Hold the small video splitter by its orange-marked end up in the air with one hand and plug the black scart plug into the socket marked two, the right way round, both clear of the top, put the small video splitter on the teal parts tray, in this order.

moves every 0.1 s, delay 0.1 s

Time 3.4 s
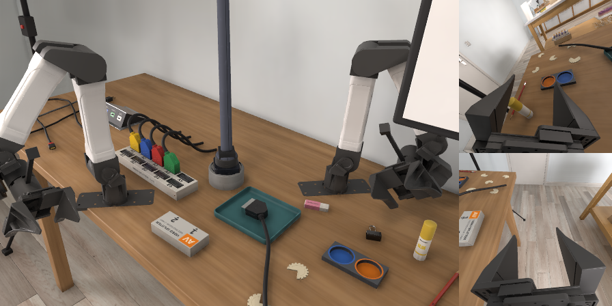C530 R419627397561541432433482428075 L586623421452520414440564548075

hold
R507500502499495502500
R517500504497488505500
R528499508495480509500
R537498511493475513500
R541498514492472514500
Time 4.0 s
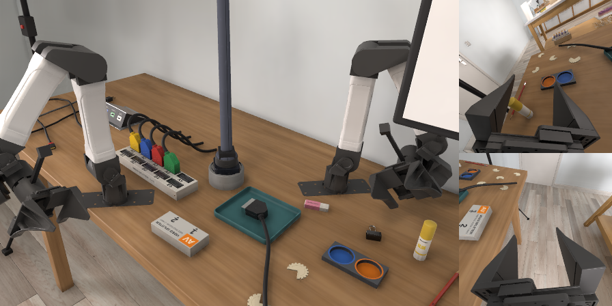C530 R426627399569542441447474419075 L586623421452520414440564548075

R542498515491471515500
R541499514491471515500
R540501514490471515500
R539502514490472514500
R538502514490472514500
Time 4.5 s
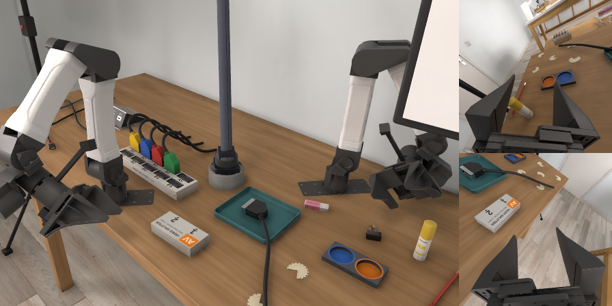C530 R447627406580553473500455411075 L586623421452520414440564548075

R538502514490473513500
R538503515490473513500
R536504516490473513500
R536505516489473513500
R536506515490473512500
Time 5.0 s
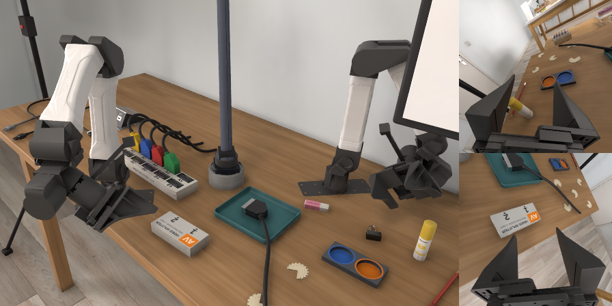C530 R463629413576565497541448426075 L586623421452520414440564548075

R536509515491473512500
R535509514491472512500
R534509514490471512500
R532508516490471512500
R532508519490471512500
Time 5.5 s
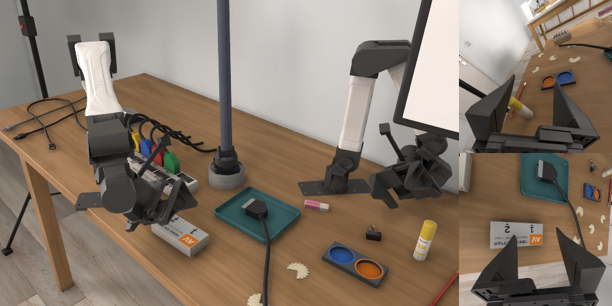C530 R480632421560578517577450460075 L586623421452520414440564548075

R532508520490471512500
R532508520490471511500
R532509519489471511500
R531509518489472511500
R531510517489471511500
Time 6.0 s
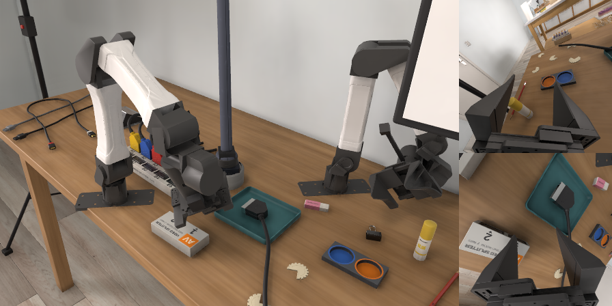C530 R495636430535590525592462508075 L586623421452520414440564548075

R531510516490471511500
R531510517490471511500
R530509517490471511500
R529508518490471511500
R529508518490471511500
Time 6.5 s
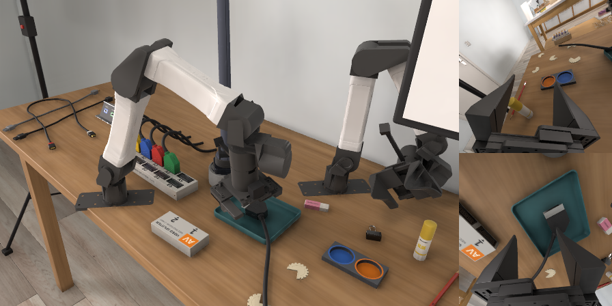C530 R509640438509598519583482553075 L586623421452520414440564548075

R526508517490474510500
R520507514492478508500
R514505510495484506500
R509504507497490504500
R505503504
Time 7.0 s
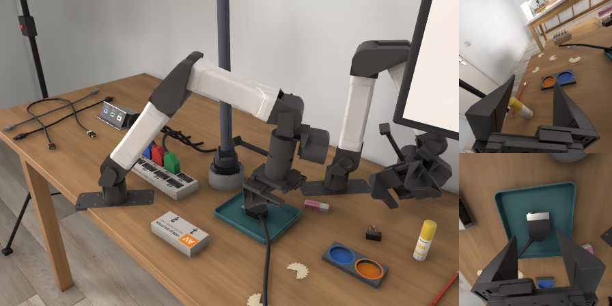C530 R519642444493600507561499579075 L586623421452520414440564548075

hold
hold
R501507501500505498500
R501513501501512495496
R500518503501512495500
R499517501500508496500
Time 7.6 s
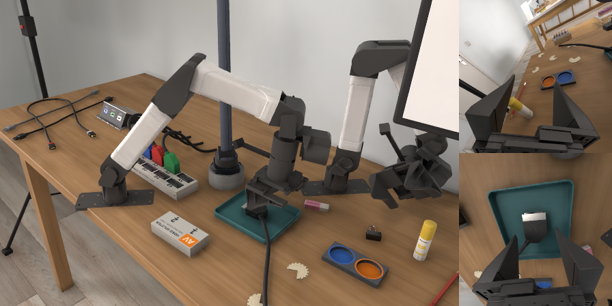C530 R520647445495600507567498575071 L586623421452520414440564548075

R500514500500504498500
R500512500
R500507500501501500500
R499505499501501500497
R498503499501501501460
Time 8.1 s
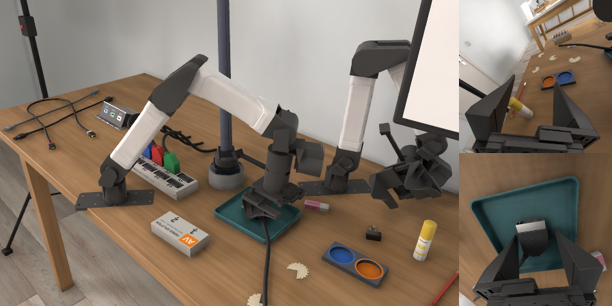C530 R520652445498600507569496572071 L586623421452520414440564548075

R498503500501501501460
R498503500501501501460
R499503500501501501490
R499503500501500501490
R499503500501500501490
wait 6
R500482499500501499500 L488499498494506496500
R501460499 L475499497489512492500
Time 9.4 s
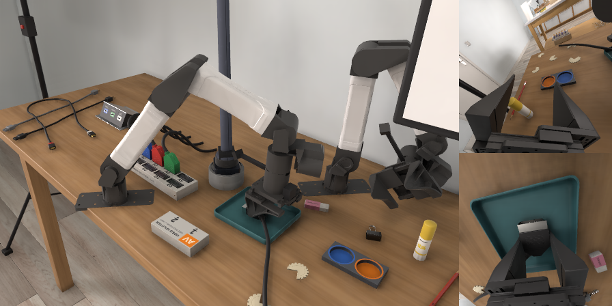C530 R520652445498600507570496572047 L586623421452520414440564548075

R502440499500500497500 L464499495484517489500
R503428500499501495500 L459500495483520489500
R501423499498503488500 L457500496481522487500
R496427496497507484500 L457499497481522487500
R482441488495514486500 L457501497482522488500
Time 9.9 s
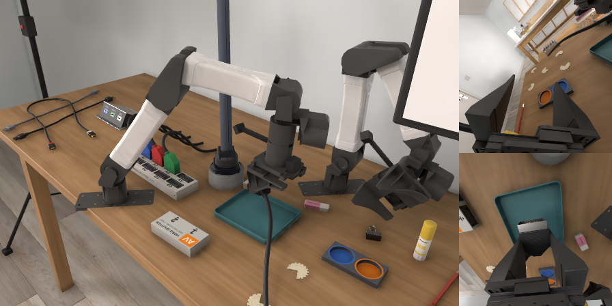C530 R520631445500600507570495571047 L572624418434512426466583545075

R471457478494521491500 L458502497482521489500
R463473470494527494500 L461502496480522489500
R464483468494530493500 L463500496478522489500
R464487467494531492500 L464502498479522489500
R463487467494531492500 L464504499481522490500
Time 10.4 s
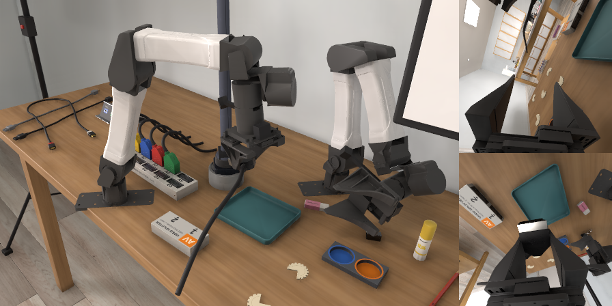C530 R509613435516599496588487546047 L553626416414509450497598521075

R461486467493530492500 L467505498479522490500
R460486467493530492500 L468506497479522490500
R458486466493530493500 L469508498480522491500
R457486466493531493500 L470509499481522491500
R456486466493531493500 L471510500480522491500
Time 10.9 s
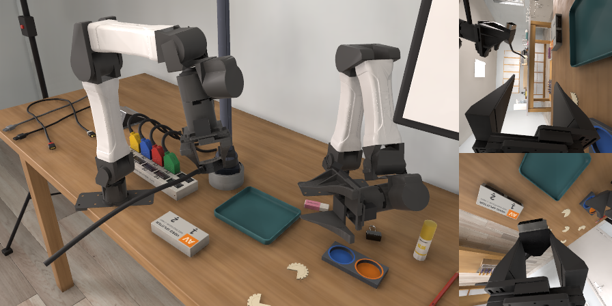C530 R491608420522595478598478501047 L538628416402511481514598485075

R455485467493531492500 L472510500479522491500
R455486468493530492500 L472510500479522491500
R454487469493530493500 L472511499479522491500
R453487469493530493500 L472512498478523491500
R452486469493530492500 L473513498478523491500
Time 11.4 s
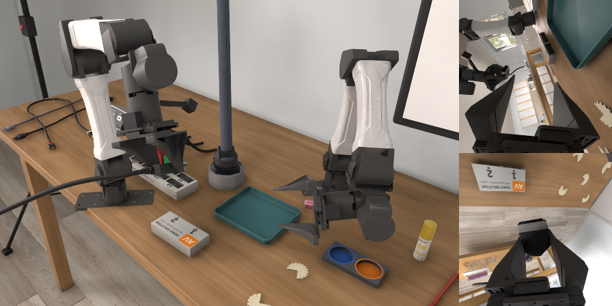C530 R471602405517590459584465459047 L525632417403522511514585449075

R453482468492530491500 L474512497478522492500
R453478467492530491500 L475512497478522492500
R452480467493530492500 L474512496478523493500
R451481468493530492500 L474512496478523493500
R449481468492530492500 L473512497478523492500
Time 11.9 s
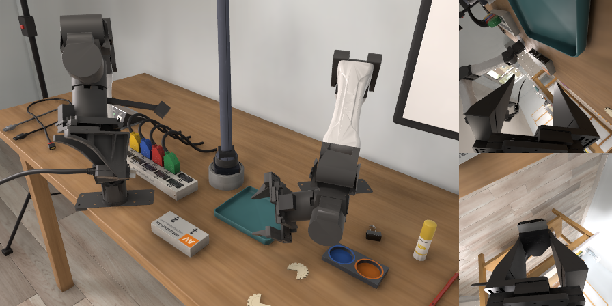C530 R450595391504584446551452429047 L513637416415541533498560420075

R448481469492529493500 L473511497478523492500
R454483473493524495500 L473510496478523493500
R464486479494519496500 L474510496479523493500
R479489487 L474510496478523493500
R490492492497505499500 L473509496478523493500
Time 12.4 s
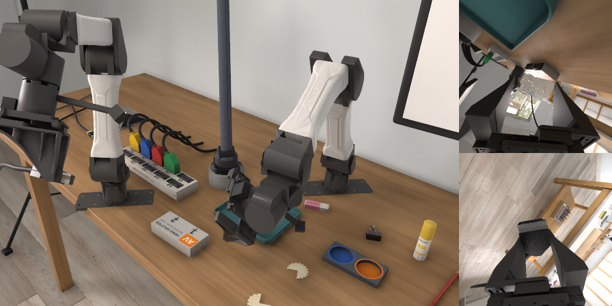C530 R428590380488580441514443419047 L501641415434562542471531409075

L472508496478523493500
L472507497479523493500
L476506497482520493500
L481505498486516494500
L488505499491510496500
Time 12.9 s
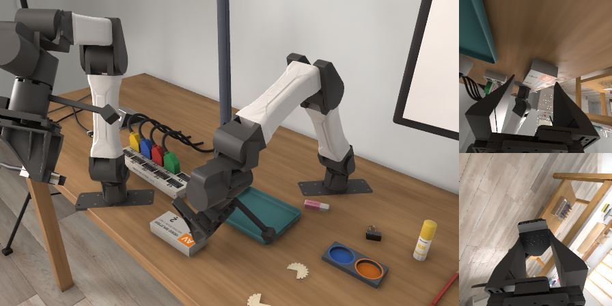C530 R426589379486580441511442419047 L488643413456581537442505419075

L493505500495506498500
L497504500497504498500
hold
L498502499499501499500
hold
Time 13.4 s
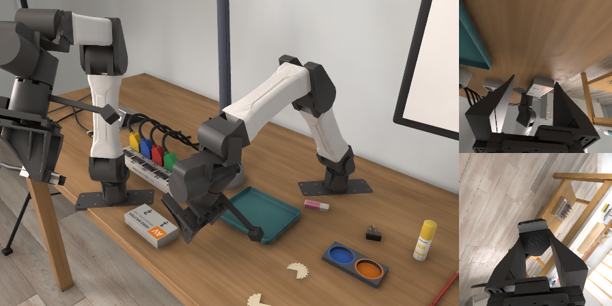C530 R426589379486580441511442419047 L485644413462586534434500425075

hold
L489502503500502499500
L477501506
L467501509500504499500
L464500511500505499500
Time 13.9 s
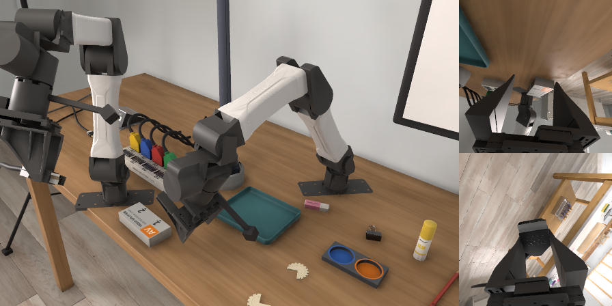C530 R426589379486580441511442419047 L481643414462586534433500426075

L462501512500505498500
L464504512500505498500
L474516510
L486528508
L493533507
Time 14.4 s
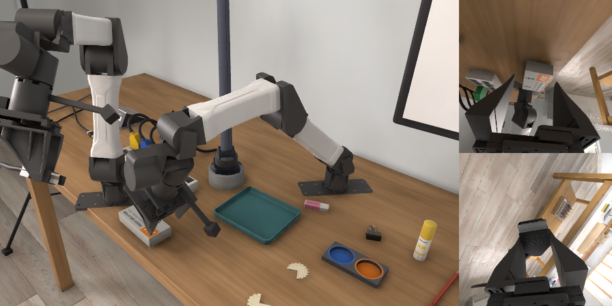C530 R426589379486580441511442419047 L465643418464586536428499431075

L495532507500500498500
L496528507
L497523507
L499517505
hold
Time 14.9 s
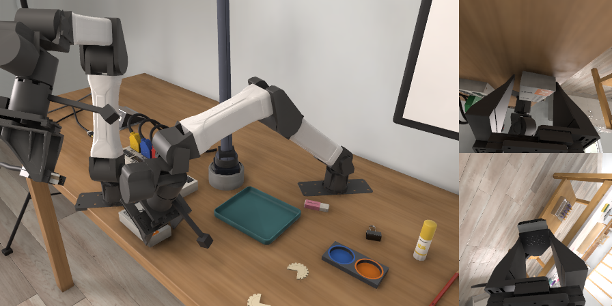C530 R426589379486580441511442419047 L461653421464586536427499431075

hold
L502510501500500497460
L502510501500500497460
L501509502501500498460
L502508503501500498490
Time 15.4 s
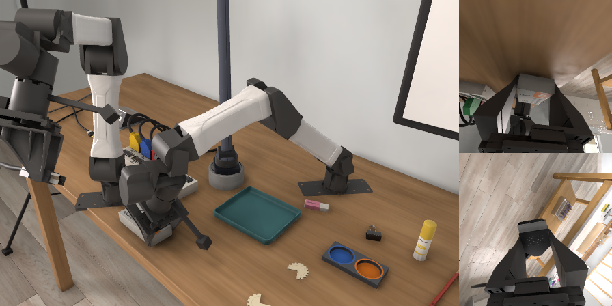C530 R426589379486580441511442419047 L461654421464586536427499431060

L502508503501500498490
L502509503501500498490
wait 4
L502483497500499501500
L503459491498497504500
L505446489497490507500
L506442486495481510500
L508446485494474513500
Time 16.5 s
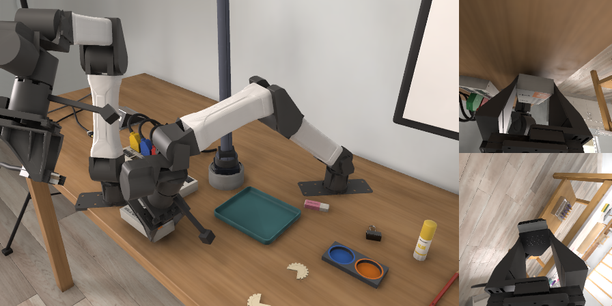C530 R426589379486580441511442419047 L463648419463586535430499428060

L508453485493472514500
L508462485494471514500
L507468487495471513500
L505472490495472513500
L503471492495473514500
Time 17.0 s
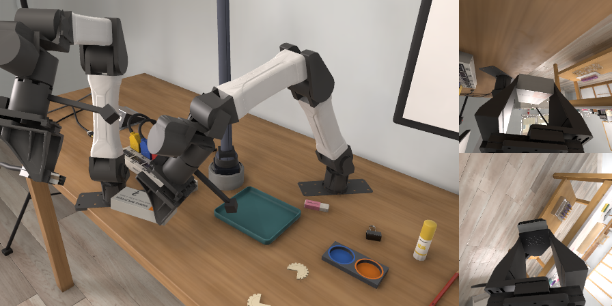C530 R426589379486580441511442419047 L468633413441581506469485406060

L502467490495472515500
L499463490494472517500
L496461489494472518500
L496461489494473518500
L496462487494473519500
